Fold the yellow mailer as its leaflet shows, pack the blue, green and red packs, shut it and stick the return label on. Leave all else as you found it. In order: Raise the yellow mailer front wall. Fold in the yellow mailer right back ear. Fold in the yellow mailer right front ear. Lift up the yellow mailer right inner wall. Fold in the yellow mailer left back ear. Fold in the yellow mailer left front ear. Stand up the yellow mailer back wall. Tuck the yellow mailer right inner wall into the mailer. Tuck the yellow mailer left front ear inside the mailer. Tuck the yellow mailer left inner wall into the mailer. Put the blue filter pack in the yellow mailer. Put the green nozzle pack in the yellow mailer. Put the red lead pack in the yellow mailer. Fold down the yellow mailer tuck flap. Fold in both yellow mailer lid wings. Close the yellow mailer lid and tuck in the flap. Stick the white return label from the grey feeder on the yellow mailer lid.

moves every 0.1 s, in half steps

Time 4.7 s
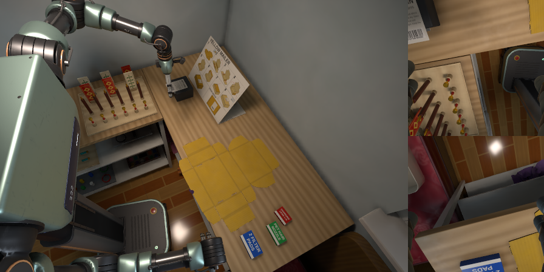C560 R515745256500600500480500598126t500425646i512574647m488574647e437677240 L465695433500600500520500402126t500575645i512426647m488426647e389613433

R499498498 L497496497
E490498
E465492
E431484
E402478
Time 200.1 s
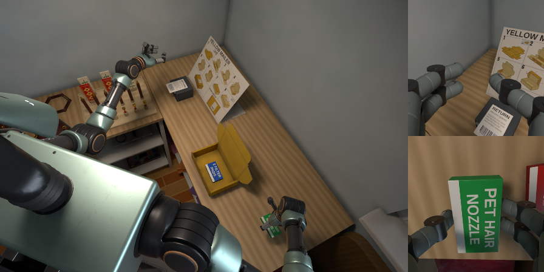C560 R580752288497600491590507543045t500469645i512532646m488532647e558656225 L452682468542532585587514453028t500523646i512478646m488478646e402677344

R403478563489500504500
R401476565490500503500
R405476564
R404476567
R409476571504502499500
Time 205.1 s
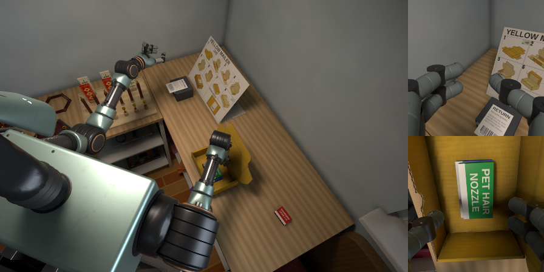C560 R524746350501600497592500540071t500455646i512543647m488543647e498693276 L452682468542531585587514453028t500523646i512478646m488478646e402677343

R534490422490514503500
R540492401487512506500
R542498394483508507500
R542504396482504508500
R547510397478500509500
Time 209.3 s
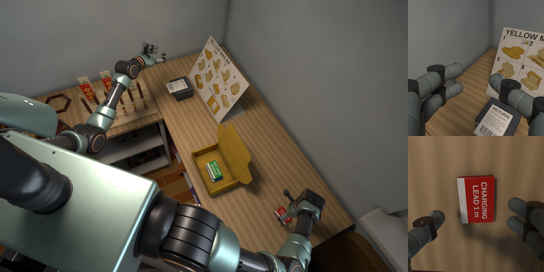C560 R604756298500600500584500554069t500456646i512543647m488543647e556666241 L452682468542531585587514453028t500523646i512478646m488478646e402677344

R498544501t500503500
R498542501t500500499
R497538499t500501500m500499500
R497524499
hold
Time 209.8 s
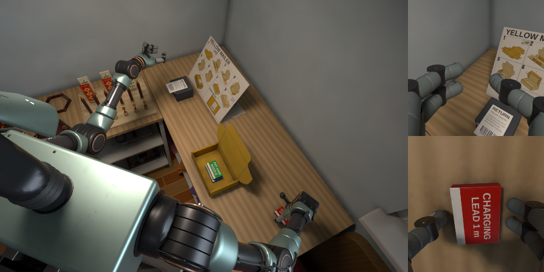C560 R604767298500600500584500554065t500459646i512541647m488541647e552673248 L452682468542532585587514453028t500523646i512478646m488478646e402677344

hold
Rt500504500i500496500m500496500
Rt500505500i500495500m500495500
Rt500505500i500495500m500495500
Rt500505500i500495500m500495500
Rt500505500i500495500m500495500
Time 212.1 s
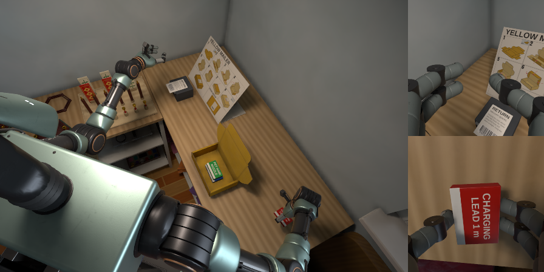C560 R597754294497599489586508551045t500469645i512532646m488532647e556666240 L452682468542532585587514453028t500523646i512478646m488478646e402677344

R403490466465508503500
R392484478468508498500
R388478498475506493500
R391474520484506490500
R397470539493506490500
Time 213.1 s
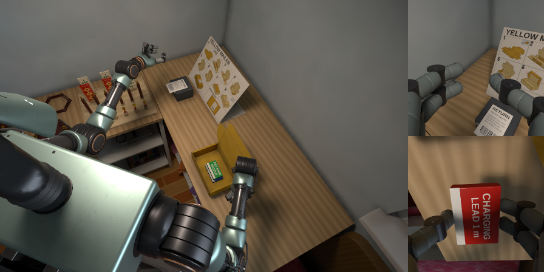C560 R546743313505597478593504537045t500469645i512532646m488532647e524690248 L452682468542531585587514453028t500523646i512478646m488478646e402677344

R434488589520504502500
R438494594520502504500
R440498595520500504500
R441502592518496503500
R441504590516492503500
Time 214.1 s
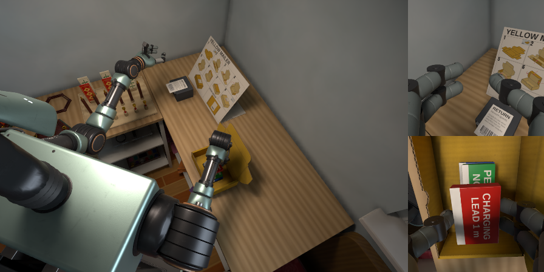C560 R523743350500600500591500542045t500469645i512532646m488532647e498693275 L452682468542532585587514453028t500523646i512478646m488478646e402677343

hold
hold
hold
hold
R501500497
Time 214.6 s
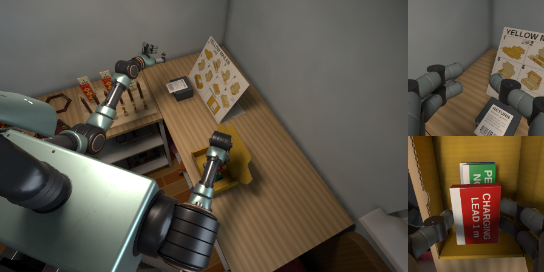C560 R523744350500600501591500542045t500469645i512532646m488532647e498693274 L452683468542532585587514453028t500523646i512478646m488478646e402677343

R503500497
hold
hold
hold
R500524500
R501548502497502499500
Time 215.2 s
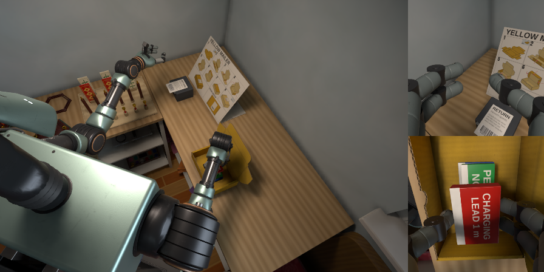C560 R523744350500600501591500542045t500469645i512532646m488532647e498694274 L452682468542531585587514453028t500523646i512478646m488478646e402677343

R503548501
R500534500
R499528498
R499524496
R499514498
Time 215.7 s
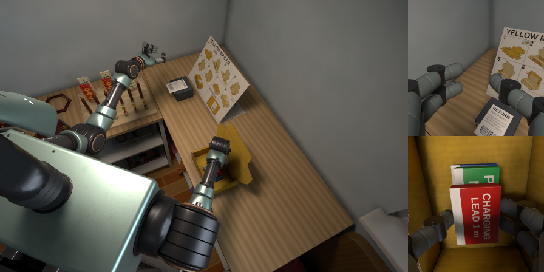C560 R524756350500600499591500541045t500469645i512532646m488532647e499693275 L452682468542532585587514453028t500523646i512478646m488478646e402677343

R499502498t500506499i500495499m500494499
Rt500502500i500498500m500498500
Rt500499500i500501500m500501500
Rt500498500i500502500m500502500
Rt500497500i500504500m500504500
Rt500496500i500505500m500505500
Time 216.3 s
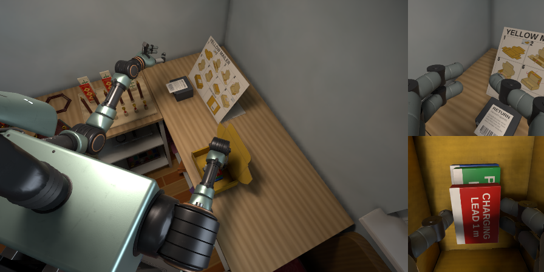C560 R524757350500600499591500541050t500467646i512534646m488534647e499693275 L452682468542532585587514453028t500523646i512478646m488478646e402677343

Rt500491500i500508500m500508500
Ri500506500m500506500
hold
hold
hold
hold
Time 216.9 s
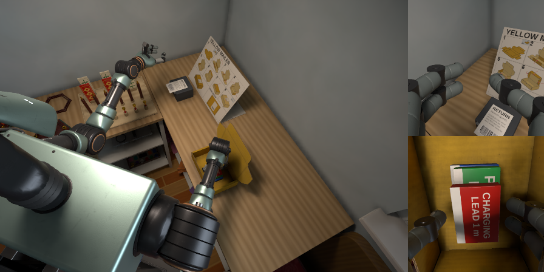C560 R524757350500600499591500541066t500458646i512541646m488541647e499693275 L452682468542531585587514453028t500523646i512478646m488478646e402677343

R499458498
R499422503503500501500t500504500i500496500m500496500 Lt500499500
R493426519508496504500t500512500i500488500m500488500 L500498494499504504500i500501500m500501500
R485446538514492504500t500512500i500488500 L499498492497506511500
R479446559523490507500t500512500i500488500m500488500 L501500489497510516500
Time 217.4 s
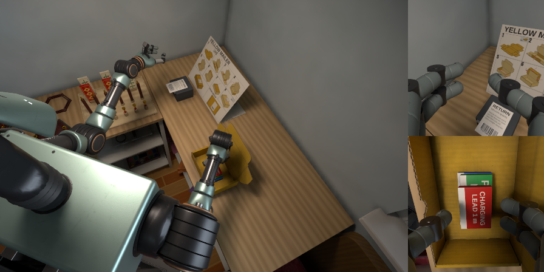C560 R522743355498600505590499544049t500467646i512533647m488532647e498693276 L452683467542534584585517450027t500522646i512479646m488479646e402677344

R478434574528490510500t500505500i500496500m500497500 L502500487498514520500
R479424578532494509500t500505499i500497500m500496499 L501498485497516522500
R481420578534498508500t500503500i500497500m500496500 L501498483497516522500
R487418576534498508500t500505500i500495500m500494500 L500498481497518522500
R493418576532500509500i500495500 L502498480496518520500
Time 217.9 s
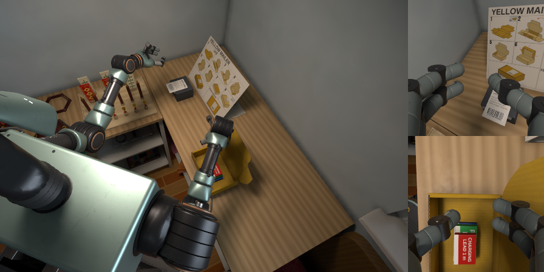C560 R517723377490594533588492547033t500475645i512525647m488525647e498691284 L453683464546545576572531438026t500522646i512479646m488479646e401676345

R501416575532500507500t500503499i500498499m500498499 L503498478496520520500
R509418573530500503500t500501500i500498500m500499500 L503498478498520520500
R519418572527498500500 L501496479498522520500
R529418571525494498500 L501494477498522520500
R543420568521492493500 L500494475500522519500
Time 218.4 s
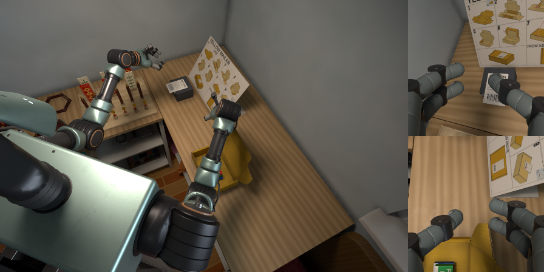C560 R521701398487582556587482546028t500477645i512522646m488522647e505686295 L453683458551556566552541425026t500522646i512479646m488479646e400675347

R550426564515490489500 L500496475499520517500
R547442548511490488500 L502496480500516513500
R540454533507492489500 L501496485499512509500
R522476516504496492500 L499498490499506504500
hold
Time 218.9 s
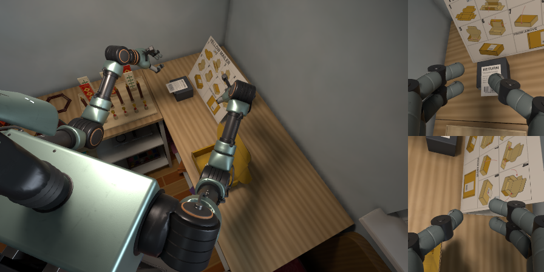C560 R532687410490578562581470550028t500477645i512522646m488522647e515677306 L454683454553561559537546419026t500522646i512479646m488479646e400674348

hold
hold
hold
R499498498
B500501497
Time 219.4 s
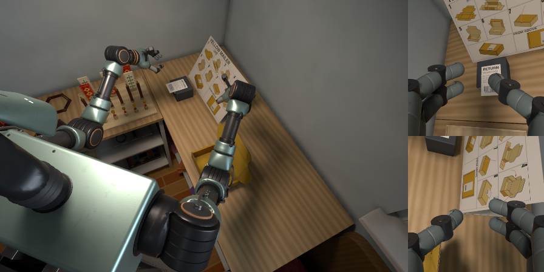C560 R532687410490577563581470550028t500477645i512522646m488522647e515678306 L454683454553561559537546419026t500522646i512479646m488479646e400674347

B500505490
B500510479
B501515468
B502519458
B503524448
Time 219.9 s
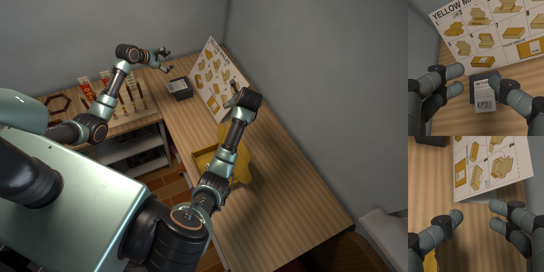C560 R540687403496577563585470542028t500477645i512522646m488522647e513678300 L466683453558561554530546416026t500522646i512479646m488479646e402674353

B503528441
B504531434
B504533428
B505534424
B505535422
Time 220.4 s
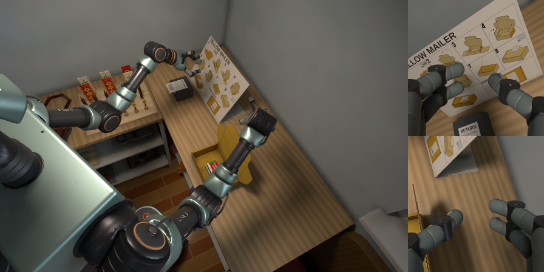C560 R557687380512577562593470519028t500477645i512522646m488522647e506678288 L499683448570561538508546411026t500522646i512479646m488479646e412674366

B505536421
B504535423
B504534424
B504532429
B504530434
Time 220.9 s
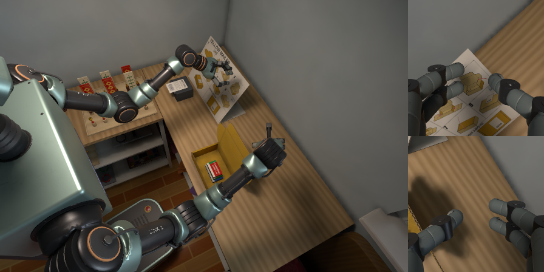C560 R571687347531577555595470490028t500477645i512522646m488522647e494678276 L536683430578561514480546413026t500522646i512479646m488479646e427674378

B503526442
B503523449
B502518459
B501514469
B501508482
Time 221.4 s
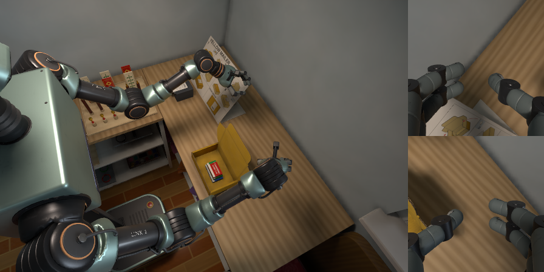C560 R573687330539578550592470475028t500477645i512522646m488522647e486678271 L552683416579561502466545417026t500522646i512479646m488479646e437674383

B500504491
hold
hold
hold
hold
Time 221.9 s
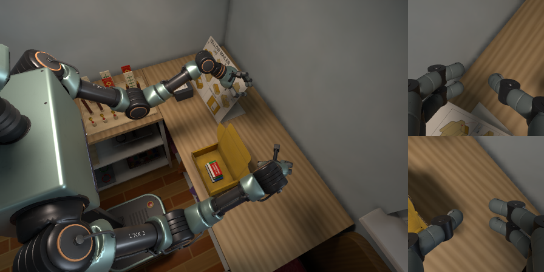C560 R573687328540577549592470474028t500477645i512522646m488522647e485678270 L553683415579561501466546418026t500522646i512479646m488479646e438674383

hold
R498500499 L498500499
R498510499e502510501 L498510499e504510502
R496526498e504526502 L496526498e504526502
R496540498e502538501 L496540498e502538501
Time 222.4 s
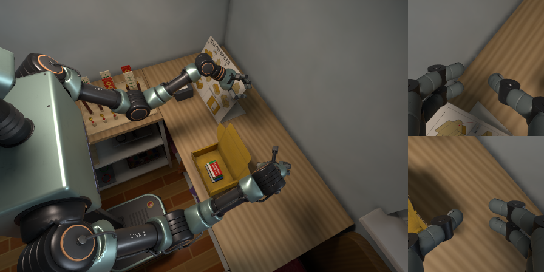C560 R573690328540578549592470474028t500477645i512522646m488522647e485681270 L553686415579561501466546418026t500522646i512479646m488479646e438677383

R498548499e500542500 L498548499e500540500
R498550499e500542500 L498548499e502540501
R498542499e502540501 L498540499e502540501
R498538499e504538502 L498536499e504538502
R496536498e504538502 L498536499e504538502
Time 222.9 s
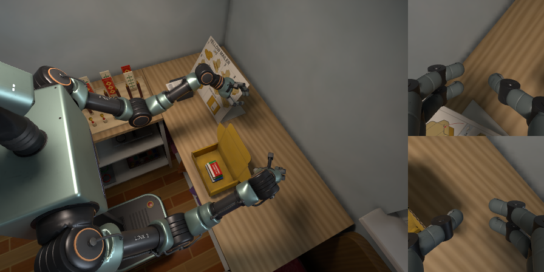C560 R574704328540578549592470474028t500477645i512522646m488522647e484692270 L553700415579561501466546418026t500522646i512479646m488479646e438689383

R496538498e502540501 L496540498e504538502
R498538499e504538502 L496538498e504538502
R498538499e504538502 L498538499e504538502
R498530499e505536503 L498530499e505536503
R498518499e507528503 L498518499e505528503
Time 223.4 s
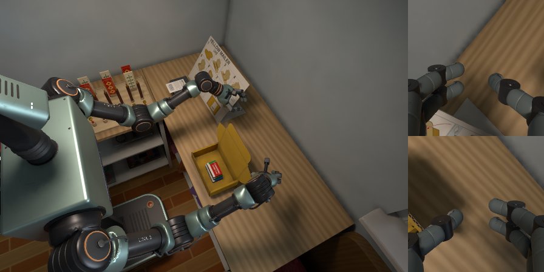C560 R573714328540577549592470474028t500477645i512522646m488522647e484703270 L553710415579561501466546418026t500522646i512479646m488479646e438700383

hold
hold
L496498498
R496500498
hold
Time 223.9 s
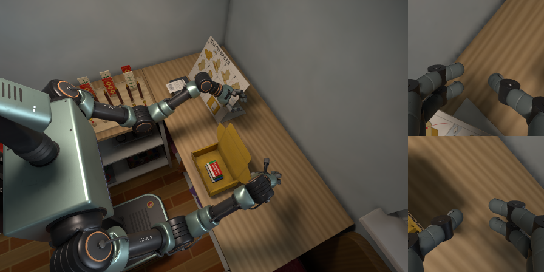C560 R573715328540577549592470474028t500477645i512522646m488522647e485705270 L553710415579561501466546418026t500522646i512479646m488479646e438702383

R497498501502496501500 L495500497499502502500
R494492504502490505500 L487500494496506505500
R487486505502480510500 L476498491492512507500
R481480509505472513500 L465498486489516510500
R478478510507466514500 L459500483488520512500
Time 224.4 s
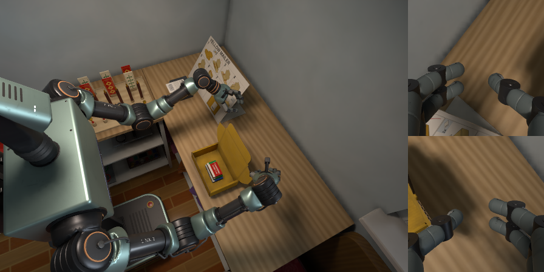C560 R570712330525578557597478489028t500477645i512522646m488522647e489702269 L547711413574566490455538419026t500522646i512479646m488479646e437702386

R475474511509464513500 L456500480489522515500
R475476511509464513500 L456500480491522514500
R475476511510466511500 L459502479494520513500
R475474511513466510500 L459506479494520513500
R476476513514468509500 L464508479497520512500
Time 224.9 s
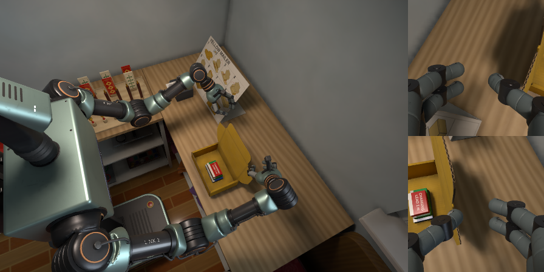C560 R564706333498574567598487517028t500477645i512522646m488522647e497695267 L537712408563573473438527426026t500522646i512479646m488479646e434701391

R479478517513470506500 L466512478497518512500
R481480522515472505500 L466520478499518513500
R483484527515474505500 L468524479499516511500
R486488526513480501500 L475522482500512509500
R489492519509488500500 L484516488501508507500
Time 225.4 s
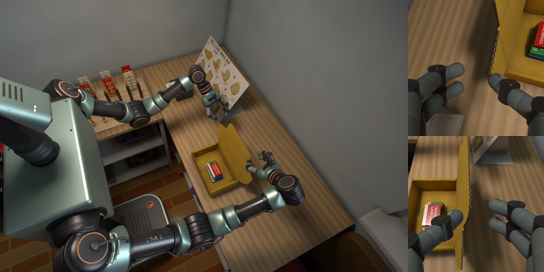C560 R559701341477564573591487540028t500477645i512522646m488522647e501689270 L528718402550578464425519437026t500522646i512479646m488479646e432703391

R494496508 L490508493
hold
R496500498500500500500
hold
R497502497506498505500
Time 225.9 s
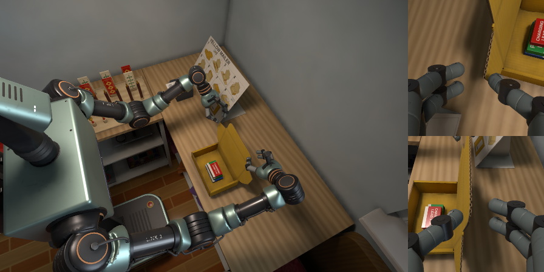C560 R559701341476563574590487541028t500477645i512522646m488522647e501688271 L527719401549579463424518438026t500522646i512479646m488479646e432703390

R500512487527496517500
R499522484536496521500
R492526494525498514500
R481522518
R470520546
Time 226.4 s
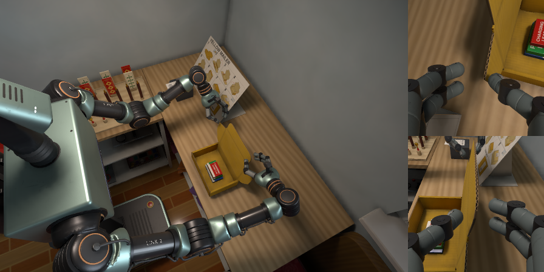C560 R557707341468545583591489541028t500477645i512522646m488522647e501691267 L528719401549579464424518438026t500522646i512479646m488479646e432703390

R469514554t500505500i500495500m500495500
R481506531
R495500506t500505500i500495500m500494500
Rt500505500i500495500m500494500
Rt500505500i500495500m500494500
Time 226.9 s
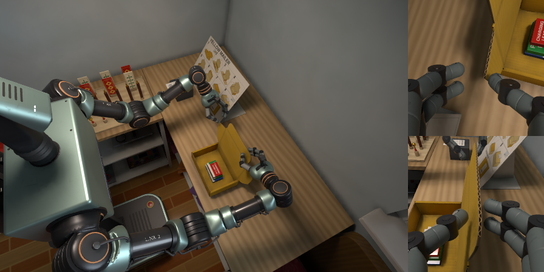C560 R554709348468545583591489541015t500484645i512516647m488515647e498692271 L528719401549579463424518438026t500522646i512479646m488479646e432703390

Rt500505500i500495500m500494500
Rt500505500i500495500m500494500
Rt500505500i500495500m500494500
Rt500505500i500495500m500494500
Rt500501500i500495500m500494500
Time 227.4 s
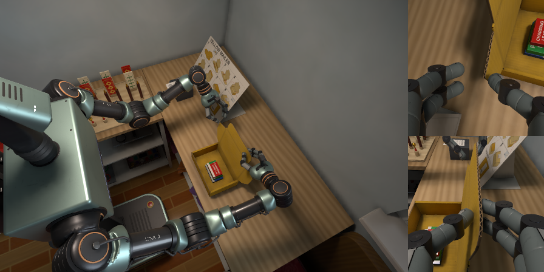C560 R554709348468545583591489541002t500490646i512510647m488507647e498692271 L527719401549579463424518438026t500522646i512479646m488479646e432703390

Rt500506497i500495498m500496498
Rt500513493i500489495m500491495
Rt500521489i500484492m500487492
Rt500520489
R495498497504500491500i500484492
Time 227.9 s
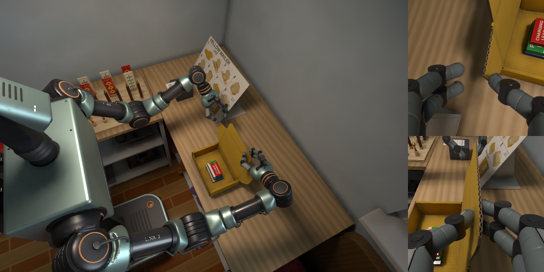C560 R554709348468545583591488541000t500492645i512509647m488504645e498692271 L527719401549579463424518438026t500522646i512479646m488479646e432703390

R487498494514500469500m500487494
R480502491523500449500
R478508490527500442500t500519490i500483492m500488494
R480514491528500440500
R484522492528500440500i500480490
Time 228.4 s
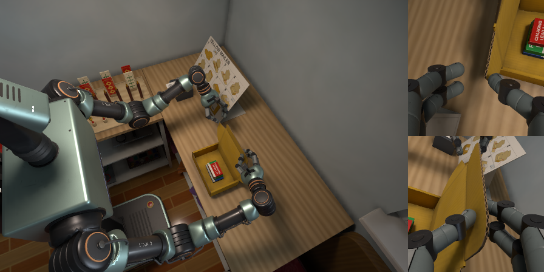C560 R550709347489536593573440532000t500493644i512513647m488503645e486705264 L527719401549579463424518438026t500522646i512479646m488479646e432703390

R485530493526500439500
R485538493525500441500t500516491i500476489
R487544494525500441500
R490544493525500441500t500515492i500479490m500484492
R491542496525500441500 L500498500
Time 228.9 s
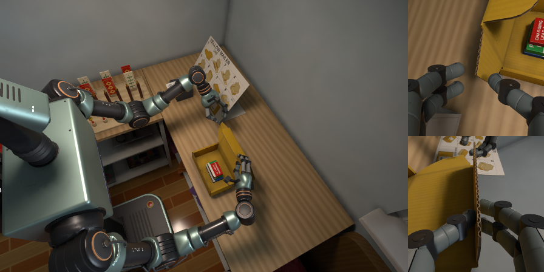C560 R547716346503514599529405512000t500494644i512509646m488507646e473714257 L527719401549579463424518438026t500522646i512479646m488479646e432703390

R495542497525502441500i500483492
R499538497524502443500
R498536499525500441500i500485493m500481491
R500530500521500450500
R501520498512500475500
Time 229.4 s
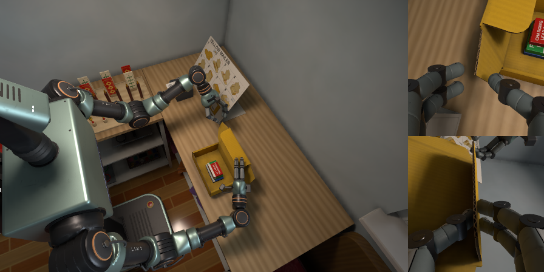C560 R547722346505490599480402491000t500493644i512507646m488508647e471715258 L527719401549579463424518438026t500522646i512479646m488479646e432703390

hold
hold
R497506497497500501500
hold
hold
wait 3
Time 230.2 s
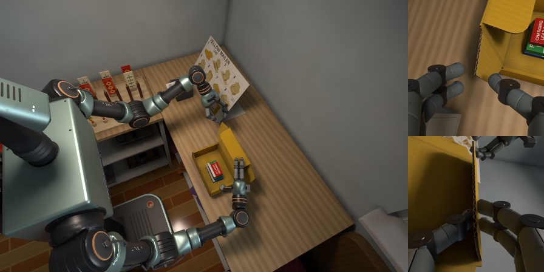C560 R547722346505489599479403490000t500493644i512507646m488508646e471715258 L527719402549579463424518438026t500522646i512479646m488479646e432703390

R496504498495500511500
R496498498486498531500
R497490497478498547500
R496482498474500552500m500479490
R498478499472500555500
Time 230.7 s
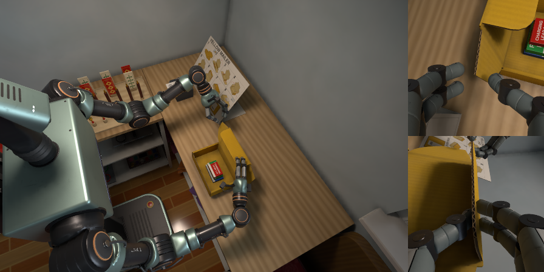C560 R547720346506503600506400503000t500493644i512507645m488508646e470716257 L527719401549579463424518438026t500522646i512479646m488479646e432703390

R500476500474500556500
R504476502474500556500
R507476503474498556500
R507480503478500547500t500510495i500492497m500488495
R504488502488500525500t500502499i500499499m500498499
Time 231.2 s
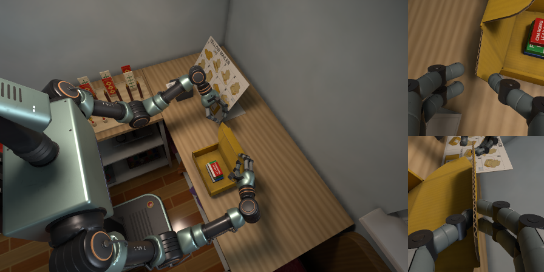C560 R548714346498526597552418523000t500492645i512507646m488507646e477712259 L528719402549579463424518438026t500522646i512479646m488479646e432703390

Rt500499500i500501500m500502500
Rt500498500i500503500m500503500
Rt500497500i500503500m500504500
R498498499t500494500i500506500m500507500
Rt500488500i500512500m500512500
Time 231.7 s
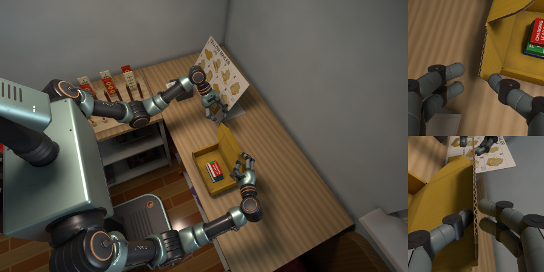C560 R548714346497528596555420525004t500489645i512510646m488511646e477712259 L527719401549579463424518438026t500522646i512479646m488479646e432703390

hold
Rt500492500
hold
R498494490i500501500
R500488471i500501500
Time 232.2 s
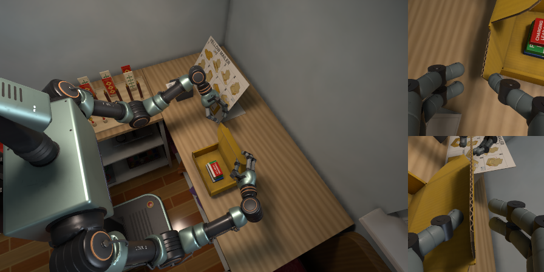C560 R548713345497527596555420524027t500477645i512521646m488522646e477712259 L528719402549579463424518438026t500522646i512479646m488479646e432703390

R501484454
R503480446
R504484453498500504500m500499500
R504496471493502510500t500504499i500498500m500497499
R508506488490506517500t500501500i500501500m500499500
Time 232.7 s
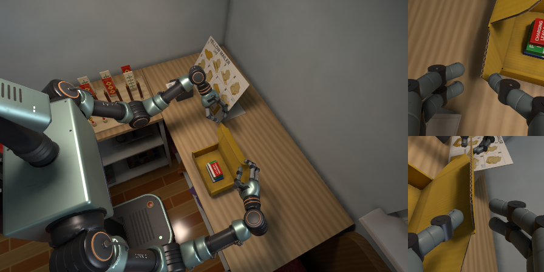C560 R549710335497529596556421525027t500477645i512522646m488522646e479711249 L527719401549579463424518438026t500522646i512479646m488479646e432703390

R512512492484510526500t500504499i500497500m500497499
R514514489480514530500t500499500i500501500m500501500
R516514485478516529500t500503500i500498500m500498500
R516516483478516529500t500498501i500500501m500501501
R517514482480518530500
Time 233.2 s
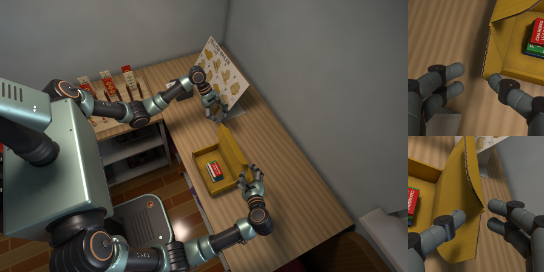C560 R554715331499545589579445529023t500480645i512521646m488520646e483709250 L528719401549579463424518438026t500522646i512479646m488479646e432703390

R517512482480520530500
R518512480480522530500
R518510480480524528500
R517510477480526528500
R517506477482524525500
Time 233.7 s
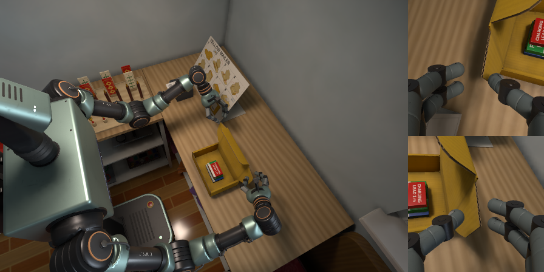C560 R560719325502561579595475517025t500478645i512521647m488521647e487706251 L528719401549579463424518438026t500522646i512479646m488479646e432703390

R513504482485520519500
R509502486489516515500
hold
hold
hold
